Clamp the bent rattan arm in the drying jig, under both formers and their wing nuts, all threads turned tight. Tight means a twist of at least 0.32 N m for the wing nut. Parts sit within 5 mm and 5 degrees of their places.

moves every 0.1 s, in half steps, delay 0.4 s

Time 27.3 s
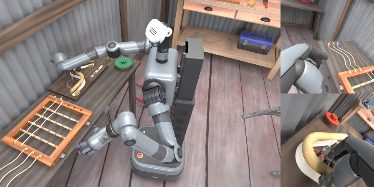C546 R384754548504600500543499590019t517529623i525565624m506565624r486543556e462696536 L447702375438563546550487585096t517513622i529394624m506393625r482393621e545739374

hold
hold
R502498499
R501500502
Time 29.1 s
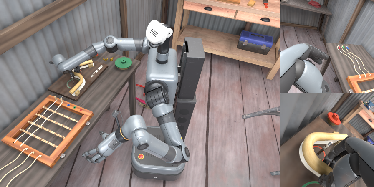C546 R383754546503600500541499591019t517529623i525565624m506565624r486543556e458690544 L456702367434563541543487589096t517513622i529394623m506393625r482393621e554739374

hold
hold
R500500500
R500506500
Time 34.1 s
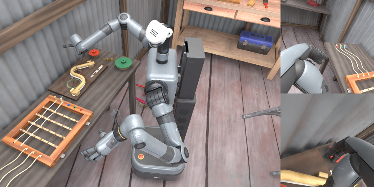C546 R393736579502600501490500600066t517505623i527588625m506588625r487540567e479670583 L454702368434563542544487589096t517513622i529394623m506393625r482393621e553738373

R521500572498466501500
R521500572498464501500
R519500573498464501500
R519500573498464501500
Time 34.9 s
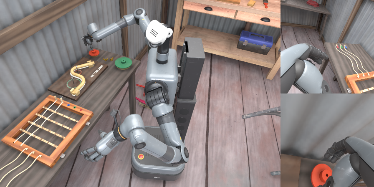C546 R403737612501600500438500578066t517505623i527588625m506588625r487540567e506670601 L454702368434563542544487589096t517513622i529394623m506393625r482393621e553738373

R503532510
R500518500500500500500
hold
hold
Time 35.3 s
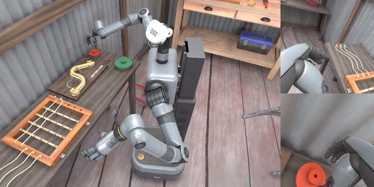C546 R407742624500600500423500564066t517505623i527588625m506588625r487540567e514671604 L454702368434563542544487589096t517513622i529394623m506393625r482393621e553738374

hold
hold
hold
R499500498
hold
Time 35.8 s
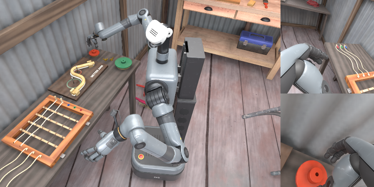C546 R407745624500600500423500563066t517505623i527588625m506588625r487540567e514672604 L454702368434563542544487589096t517513622i529394623m506393625r482393621e553738374

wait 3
Re504516505
Re509526508
Re509528508
Re508526507
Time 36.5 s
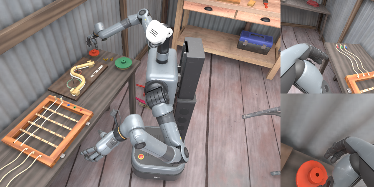C546 R406745624500600500423500563066t517505623i527588625m506588625r487540567e513672604 L454702368434563542544487589096t517513622i529394623m506393625r482393621e553738374

Re508528507
Re505528506
Re506526505
R499500498e504530505
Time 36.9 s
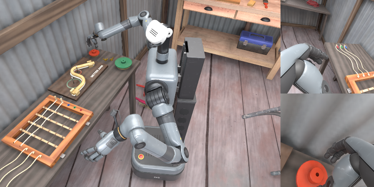C546 R406746624500600500423500563066t517505623i527588625m506588625r487540567e515677605 L454702368434563542544487589096t517513622i529394623m506393625r482393621e553738373

Re504534505
Re506538505
Re505540504
Re502542503
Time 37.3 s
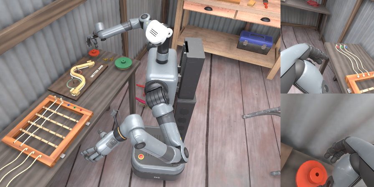C546 R406746624500600500423500563066t517505623i527588625m506588625r487540567e516682606 L454702368434563542544487589096t517513622i529394623m506393625r482393621e553738373

R499498498e502550499 Le498502497
Re500558497
Re498562494
R498500501e497566490
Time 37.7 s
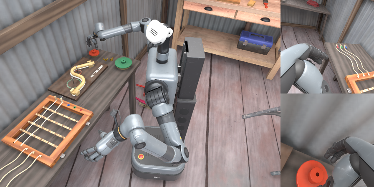C546 R406746624500600500423500564066t517505623i527588625m506588625r487540567e517690607 L454702368434563542544487589096t517513622i529394623m506393625r482393621e553738374

Re491570484
Re487570480
R500498500e484574472
Re479574466
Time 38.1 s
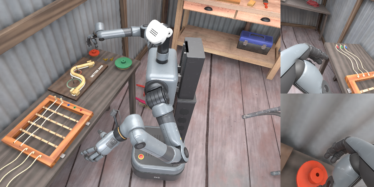C546 R406746624500600500423500564066t517505623i527588625m506588625r487540567e517702607 L454702368434563542544487589096t517513622i529394623m506393625r482393621e553738374

Re476570461
R500500500501500502500e472566456
Re467560450
Re471544457
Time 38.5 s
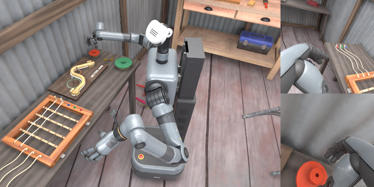C546 R406745624500600500423500564066t517505623i527588625m506588625r487540567e514718603 L454702368434563542544487589096t517513622i529394623m506393625r482393621e553738373

hold
hold
hold
hold
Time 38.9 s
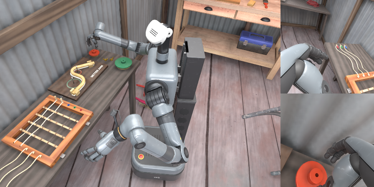C546 R406745624499600500423500564066t517505623i527588625m506588625r487540567e508732593 L454702368434563542544487589096t517513622i529394623m506393625r482393621e553738373

R498512497t500502500m500499500
R495526496t500506500i500496500m500495500
R495540496
R498544497t500506500i500496500m500495500
R499540496i500496500m500497500
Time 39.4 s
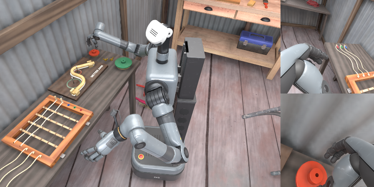C546 R406746624500600500423500564066t517505623i527588625m506588625r487540567e506735591 L454702368434563542544487589096t517513622i529394623m506393625r482393621e553738373

R499530498t500507500m500496499r500500499
R500516500t500501500i500499500m500499500r500499500
Rt500504500i500498500m500497500r500500499
Rt500498500i500499500m500501500r500500501
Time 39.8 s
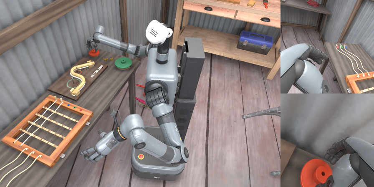C546 R406752623500600500423500564058t517510623i527585625m506584625r487540567e508737589 L454702368434563542544487589096t517513622i529394623m506393625r482393621e553738373

Rt500498500
Rt500502500i500498500m500497500
Rt500505500i500495500m500495500
Rt500505500
Rt500504500i500495500m500495500
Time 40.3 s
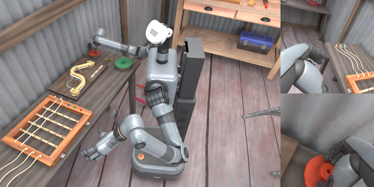C546 R405757623500600500423500564050t517514623i527581625m506580624r487540567e508738588 L454702368434563542544487589096t517513622i529394623m506393625r482393621e553738373

Rt500504500i499494500m500495500
Rm500495500
Rt500503500i499494500m500495500
Rt500504500i499494500m500501500
Rt500499500i499494500m500501500
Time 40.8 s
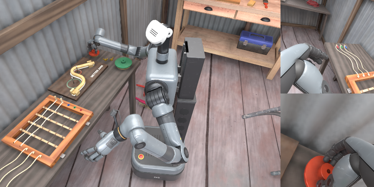C546 R405757623500600500423500564041t517518623i526576625m506575624r487540567e508738588 L454702368434563542544487589096t517513622i529394623m506393625r482393621e553738373

Rt500501500i500499500m500499500
Rt500510498i500495498m500493498r500500498
Rt501519496i499492497m500490497r500500497
Rt501517497
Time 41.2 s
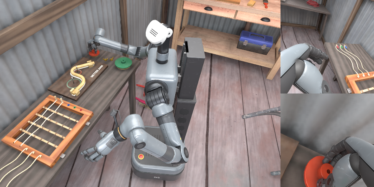C546 R405757623500600500423500564033t517521624i526570625m506572625r487540567e508738588 L454702368434563542544487589096t517513622i529394623m506393625r482393621e553738373

Rt502518496i499492498m500491497r500500497
Rr500500497
Rt502519495
Rm500490497r500500497
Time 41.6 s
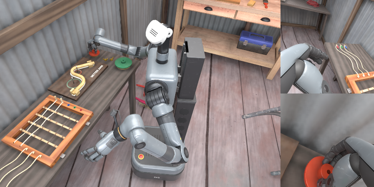C546 R405757623500600500423500564031t517522623i525567624m506571624r487540565e508738588 L454702368434563542544487589096t517513622i529394623m506393625r482393621e553738373

Ri499491498r500500497
Rt502519495
Rm500489497r500501497
R500498500t502520495
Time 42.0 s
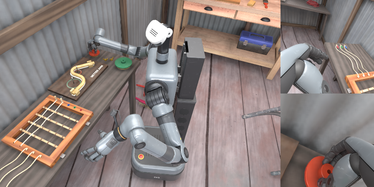C546 R405757623500600500423500564030t517523623i525567624m506571624r487540562e508738588 L454702368434563542544487589096t517513622i529394623m506393625r482393621e553738373

R500488500i499490497
R500474500t502521494m500488496r500501499
R500450500
R500430500t503522494i499490497r500501499
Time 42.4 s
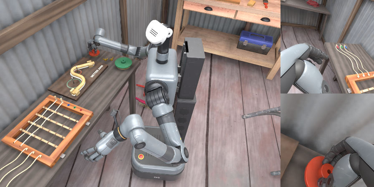C546 R405757623500600500423500564030t517523623i525567625m506571625r487541558e508738588 L454702368434563542544487589096t517513622i529394623m506393625r482393621e553738373

R499416498t503524493i499489497m500487495
R497416492499498498500
R488422471499494498500
R481438444500488500500
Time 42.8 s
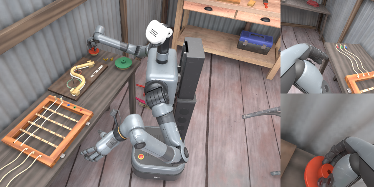C546 R405750623500600500423500564029t517523623i525567624m506571625r487542557e507737589 L454702368434563542544487589096t517513622i529394623m506393625r482393621e553738373

R473464420500484500500
R468486407500482500500
R465498399500480500500
R465500399500480500500
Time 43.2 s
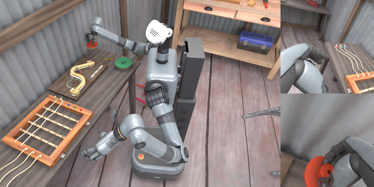C546 R404733619500600500421500561029t517523623i525567624m506571624r486542556e501730591 L454702368434563542544487589096t517513622i529394623m506393625r482393621e553738373

R465500399500480500500
R464500402500478500500
R466500401500478500500
R466500401498480501500
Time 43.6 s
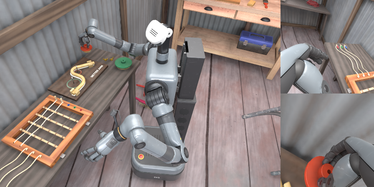C546 R396730598500600500413500549029t517523623i525567624m506571624r486542556e495730587 L454702368434563542544487589096t517513622i529394623m506393625r482393621e553738373

R467500410497482500500
R471498422499484498500
R481498444500488500500
R490500467
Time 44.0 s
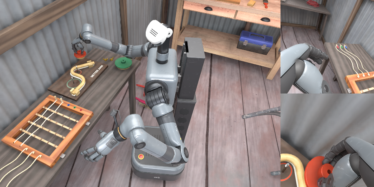C546 R389730580500600501407500537029t517523623i525567624m506571624r486542556e488730580 L454702368434563542544487589096t517513622i529394623m506393625r482393621e553738373

R496500485498498501500
R498498497498498501500
hold
hold
